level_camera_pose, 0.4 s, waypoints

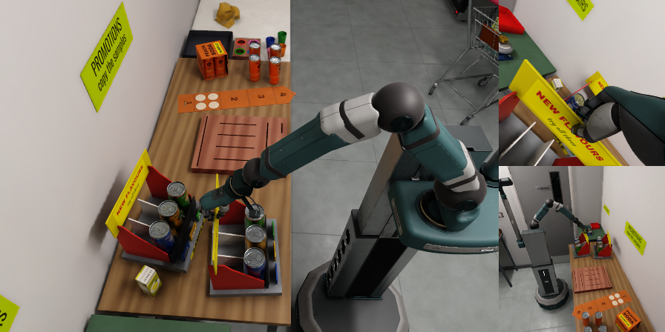R -105 920 546, -4 100 9, -100 -4 -5, 1, tips 15 38 124, 24 55 125, 7 54 125. Base. Camera 2110, 0 78 62, 100 1 0
R474730386496600509400496495001t500500500i500500500m500500500 B500500500

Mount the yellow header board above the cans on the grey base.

R474733386496600509400496494000t501507498i499497499m499497499
